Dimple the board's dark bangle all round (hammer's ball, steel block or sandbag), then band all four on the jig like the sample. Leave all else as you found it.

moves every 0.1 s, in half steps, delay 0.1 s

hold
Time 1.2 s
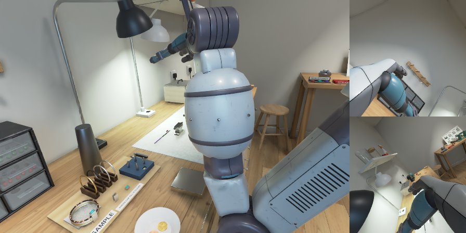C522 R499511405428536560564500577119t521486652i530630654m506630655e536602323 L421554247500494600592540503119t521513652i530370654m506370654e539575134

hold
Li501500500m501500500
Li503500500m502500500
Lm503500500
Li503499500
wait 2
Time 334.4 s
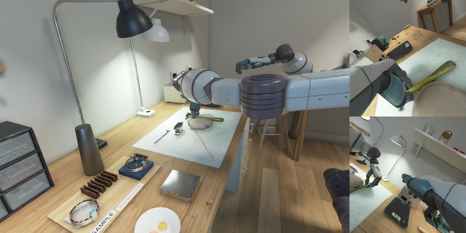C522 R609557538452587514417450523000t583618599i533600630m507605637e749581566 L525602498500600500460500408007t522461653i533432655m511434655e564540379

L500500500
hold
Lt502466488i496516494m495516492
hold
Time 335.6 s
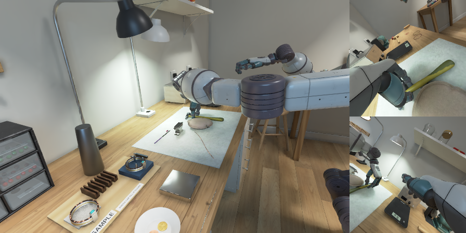C522 R609557538452587514417450523000t583618599i533600630m507605637e749581566 L525602498500600499460499409015t522461653i534425655m508427655e564540379

Lt499510500i499485499m502485499
Lt500503500i498489499m501488499
Lm500496500
Li500501500m500501500
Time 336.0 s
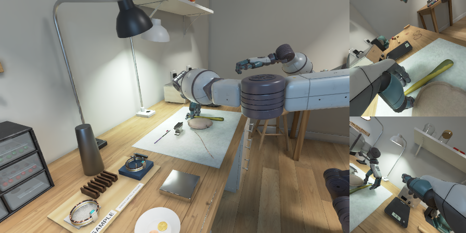C522 R609557538452587514417450523000t583618599i533600630m507605637e749581566 L525602498500600500460500408043t521473653i533408654m510410654e564540379

Lt501493499i500501500
Lt501485498i500505500m500505499
Lt502478495i500508499m499508498
Lt501481495i500509499m499508498
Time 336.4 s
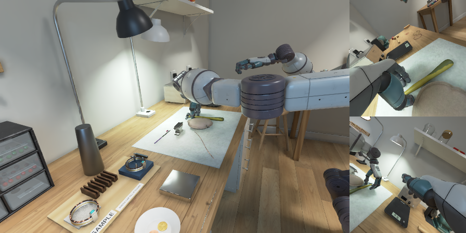C522 R609557538452587514417450523000t583618599i533600630m507605637e749581566 L525602498500600499460500408037t522467653i533408654m509412654e564540379

Lt499513502i501501501m500498501
Lt499520504
Lt499520504
L500494500t500507501
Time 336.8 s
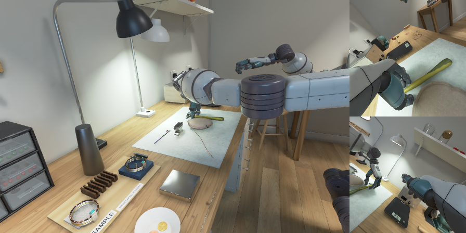C522 R609557538452587514417450523000t583618599i533600630m507605637e749581566 L525602498500600500460500408031t522465652i534413654m509414654e564540379

L500484500
L500462500i500499500
L500438500
L504418495503498501500e495458484
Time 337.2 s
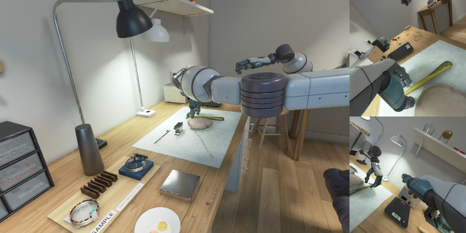C522 R609558538452587514416450523000t583618599i533600630m507605637e749581566 L525597498500600500460500408040t521473653i534412655m509413654e564539379

L508410490504494500500e496456467
L514418477512488500500e495468435
L522436463519480497500e497488401
L528454451526474496500e501502374
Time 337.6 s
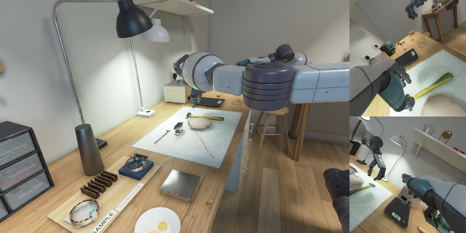C522 R609558539452587513417450523000t583618599i533600630m507605637e749581566 L527581496499600505465504406040t521472653i534412655m509412654e563531372

L531460448527472495500e507506373
L532466449527472495500e513508378
L531464452527472495500
L532466454527474497500
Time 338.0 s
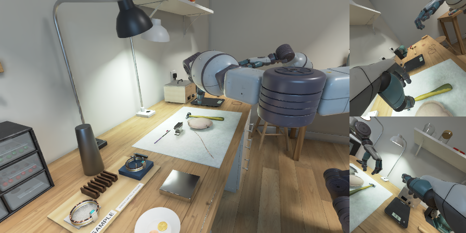C522 R609557538452587513417450523000t583618599i533600630m507605637e749581566 L533572487499597523484522404040t521472653i534412655m509412654e564531348

L533464451527474497500
L533464451527474497500
L533466451527472495500e533488406
L528470459524476497500e531484421
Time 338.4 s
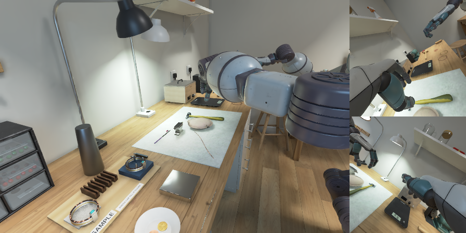C522 R609557538452587513417450523000t583618599i533600630m507605637e749581566 L538565479495593537500537407040t521472653i534412655m509412654e569531326

L525476468519482497500
L514484482511490498500
hold
L500500500
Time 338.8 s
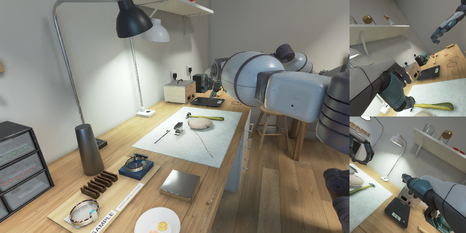C522 R609557538452587513417450523000t583618599i533600630m507605637e749581566 L543560472491587549514550414040t521472653i534412655m509412654e574529313

L501502502500500500500
hold
hold
hold
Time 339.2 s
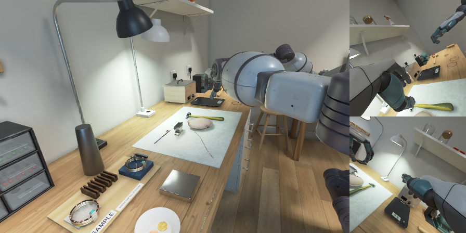C522 R609558538452587514416450523000t583618599i533600630m507605637e749581566 L543560473491587549514550414040t521472653i534412655m509412654e574529313

hold
hold
hold
hold
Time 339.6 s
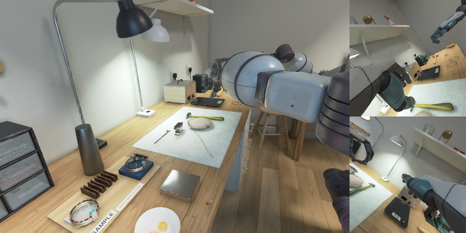C522 R609558538452587514416450523000t583618599i533600630m507605637e749581566 L543560473491587549514550414040t521472653i534412655m509412654e574529313

hold
hold
hold
hold
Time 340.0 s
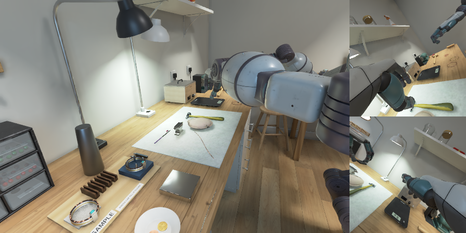C522 R609557538452587514417450523000t583618599i533600630m507605637e749581566 L543560473491587549514550414040t521472653i534412655m509412654e574529313

done
